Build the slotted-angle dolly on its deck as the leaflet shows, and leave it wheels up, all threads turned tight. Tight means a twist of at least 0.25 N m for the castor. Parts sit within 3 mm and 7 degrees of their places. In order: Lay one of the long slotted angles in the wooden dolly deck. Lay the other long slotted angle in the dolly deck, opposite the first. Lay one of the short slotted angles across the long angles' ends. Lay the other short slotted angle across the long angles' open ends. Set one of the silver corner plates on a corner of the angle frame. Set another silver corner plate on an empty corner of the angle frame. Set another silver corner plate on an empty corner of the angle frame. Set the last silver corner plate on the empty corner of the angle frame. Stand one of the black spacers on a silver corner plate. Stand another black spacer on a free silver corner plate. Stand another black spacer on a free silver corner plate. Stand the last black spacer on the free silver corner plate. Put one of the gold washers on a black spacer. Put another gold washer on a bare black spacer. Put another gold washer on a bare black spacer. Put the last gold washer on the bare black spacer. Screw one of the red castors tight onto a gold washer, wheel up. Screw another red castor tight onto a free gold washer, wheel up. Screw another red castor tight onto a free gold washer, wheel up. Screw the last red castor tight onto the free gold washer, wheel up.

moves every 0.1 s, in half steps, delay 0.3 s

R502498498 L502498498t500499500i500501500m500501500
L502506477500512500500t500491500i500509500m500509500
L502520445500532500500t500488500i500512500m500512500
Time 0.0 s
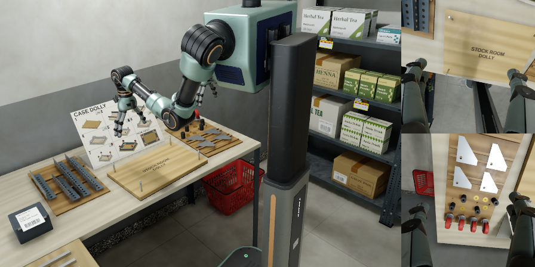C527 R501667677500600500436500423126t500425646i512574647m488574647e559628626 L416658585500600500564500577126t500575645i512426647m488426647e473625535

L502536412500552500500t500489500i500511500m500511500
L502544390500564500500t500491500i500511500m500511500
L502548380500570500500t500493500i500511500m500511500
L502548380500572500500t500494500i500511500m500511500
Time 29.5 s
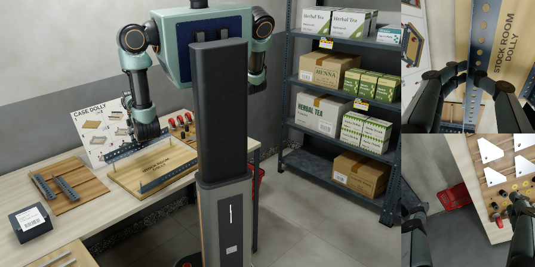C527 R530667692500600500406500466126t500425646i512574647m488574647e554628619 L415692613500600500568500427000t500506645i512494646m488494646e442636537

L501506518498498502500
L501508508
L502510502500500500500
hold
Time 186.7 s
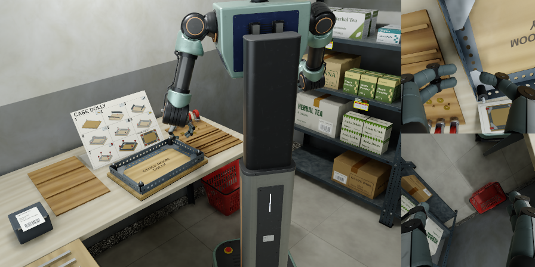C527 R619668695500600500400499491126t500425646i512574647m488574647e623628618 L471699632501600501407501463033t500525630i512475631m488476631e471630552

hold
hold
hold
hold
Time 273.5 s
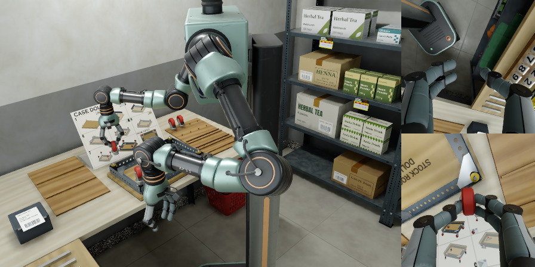C527 R388681595500600500409500459014t500485644i512516646m488516646e467627591 L461669445500600500446500416039t500529645i512473646m488473646e529604405

R500498500500496500500
R504498501
hold
R502498502
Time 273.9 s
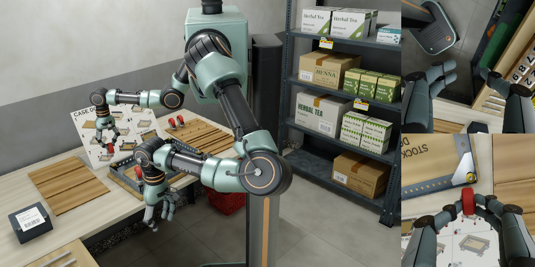C527 R385683594500600500416500446014t500484645i512516646m488516646e465626591 L461669445500600500446500416039t500529645i512473646m488473646e529604405

hold
R505498493
R511500480498500502500
R515502469499500504500
R516500465499500504500
R517500468
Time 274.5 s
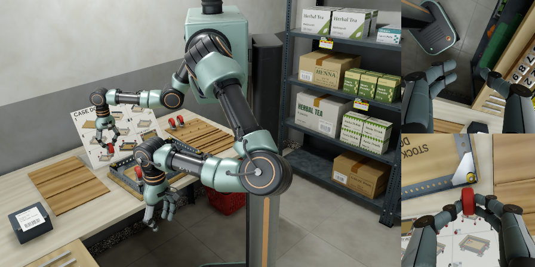C527 R386683594500600500416500446014t500484645i512516646m488516646e465626590 L461669445500600500446500416039t500529645i512473646m488473646e529604405

R511500473498500502500
R507502484
R505504493
R502504500
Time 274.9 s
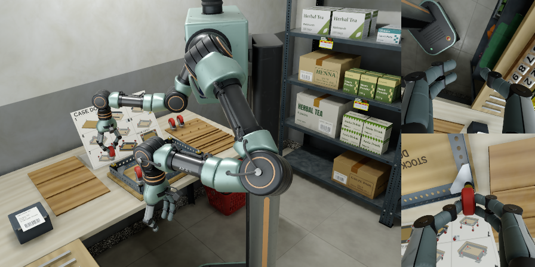C527 R388683587498600499416498446014t500484645i512516646m488516646e469629586 L461669445500600500446500416039t500529645i512473646m488473646e529604405

hold
hold
R502496502
hold
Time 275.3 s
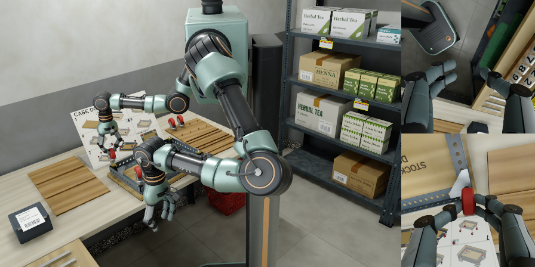C527 R389685585497600499416497446014t500484645i512516646m488516646e471629584 L461669445500600500446500416039t500529645i512473646m488473646e529604405

R502498502
R502500502
R504504501
R504506501
R502508502
R502508500
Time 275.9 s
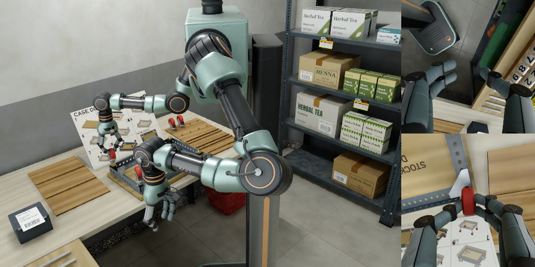C527 R389685585497600499416497446014t500484645i512516646m488516646e471629584 L461669445500600500446500416039t500529645i512473646m488473646e529604405

R502506500
hold
hold
hold
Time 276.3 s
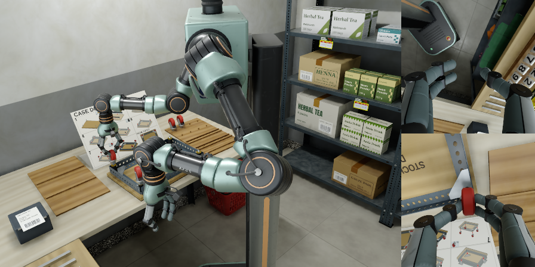C527 R389687585497600499416497446014t500484645i512516646m488516646e471629584 L461669445500600500446500416039t500529645i512473646m488473646e529604405

R500498500500524500500t500510496i500491497m500491497
R498498500498550498500t500501500i500499500m500499500
R493498497498572498500t500499500i500502500m500502500
R489496494500586498500t500497500i500503500m500502500
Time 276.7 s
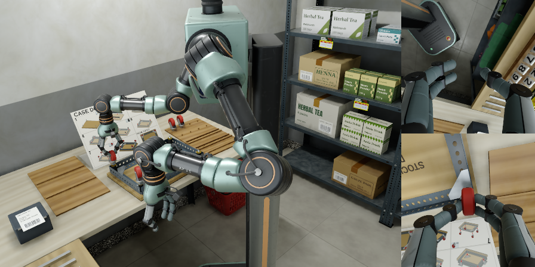C527 R389687585497600499415497447014t500484645i512516646m488516646e471629584 L461669445500600500446500416039t500529645i512473646m488473646e529604405

R483498497500598498500t500497500i500504500m500503500
R480498502500608498500t500492499i500508500m500508500
R479498508500612498500t500483499i500515500m500515500
R480500512500612498500t500482499
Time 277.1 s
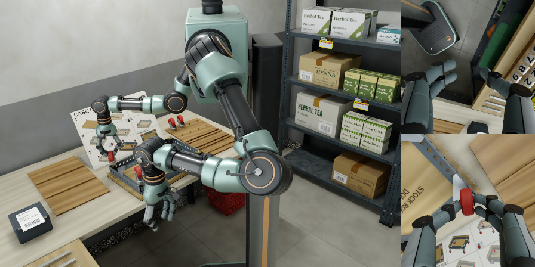C527 R387687584498600500400498499020t500480646i512518646m488518646e469628583 L461669445500600500446500416039t500529645i512473646m488473646e529604405

R485500517500610498500t500485499i500510500
R492498522500608500500t500492499
R497498527500612500500m500502500
R503500528500610502500t500501500
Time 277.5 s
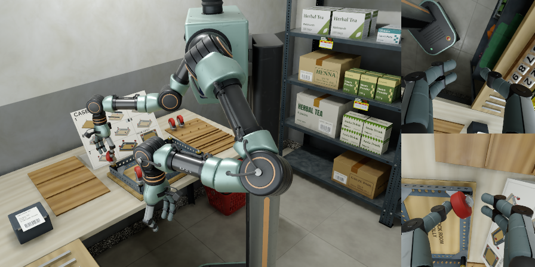C527 R383688585500600500430500571051t500463645i512531646m488531647e463625584 L461669445500600500446500416039t500529645i512473646m488473646e529604405

R509500529500610502500t500504500
R515502528500610500500t500506500
R520502523500610500500t500508500
R526502522500608500500t500509500
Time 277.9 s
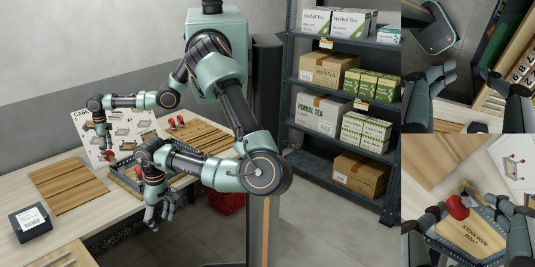C527 R382688590500600500503500600061t500456645i512534646m488533646e461624587 L461669444500600500446500416039t500529645i512473646m488473646e529604405

R533502522500584500500t500510500
R540502527500558498500t500510500
R550502529500520498500t500510500
R557500524500486498500t500509500
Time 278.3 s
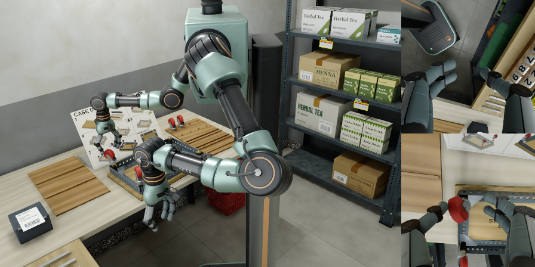C527 R386688595499600500572501569057t500459645i512534646m488534646e465626590 L461669444500600500446500416039t500529645i512473646m488473646e529604405

R558500504500462500500
R547500479500448500500
R522500455500444500500t500501500
R489498443500444500500
